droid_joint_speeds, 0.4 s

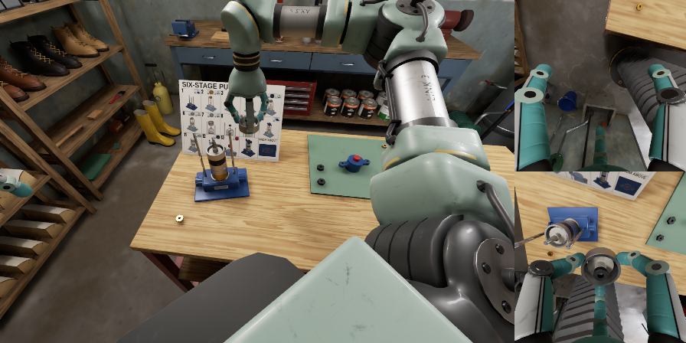R joints 115 49 -109 94 -108 108 -25, 514 -310 296, 0 0 -100, -84 -54 0, 53, tips 0 -33 146, 30 17 146, -30 17 146. L joints 119 44 -93 106 -109 125 -70, 439 215 395, 0 0 -100, 0 -100 0, 142, tips 0 82 147, 71 -41 147, -71 -41 147. Torso joints 427. Base. Head -35 48. Camera 91 -46 640, 55 -38 -74, -57 -82 0

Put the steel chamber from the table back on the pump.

[-0.12, -0.50, 0.07, -0.52, 0.07, 0.00, -0.02, 0.74, 0.000, 0.000, 0.000, 0.000, 0.000, 0.000, 0.000, 0.000, 0.000, 0.00, 0.00, 0.00, 0.00, 0.00, 0.00, 0.00, 0.00, 0.000, 0.000, 0.000, 0.000, 0.000, 0.000, 0.000, 0.000, 0.000, 0.000, 0.000, 0.000, 0.000, 0.00, 0.00]
